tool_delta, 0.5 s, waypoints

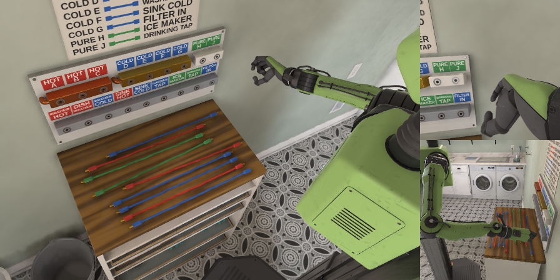R 262 794 908, -70 70 13, -15 -31 94, 14, tips 17 26 107, 17 66 108, 6 44 74, -10 40 66. Base. Camera 1904, 10 80 59, 99 -13 0

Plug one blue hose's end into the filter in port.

R550459631497509549491t501508497i502492497m500501499r500500499
